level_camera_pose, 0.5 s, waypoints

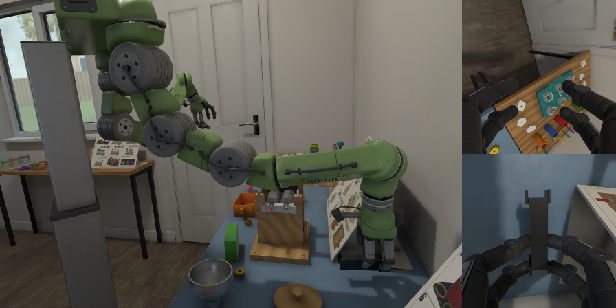R 297 407 598, 4 98 17, 18 -18 97, 13, tips 19 -14 145, 18 14 144, -18 17 145, -18 -17 146. L -129 143 1469, 32 81 50, 45 -59 67, 51, tips 19 34 146, 18 -33 147, -18 -34 146, -18 34 146. Base. Camera 466, -2 21 98, 100 8 0
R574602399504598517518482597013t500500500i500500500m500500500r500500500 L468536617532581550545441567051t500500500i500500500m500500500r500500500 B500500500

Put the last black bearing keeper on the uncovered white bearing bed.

R563576400516599494508505600000t500522489i500469483m500464480r500537479 L468536617533581550545441567052r500501500
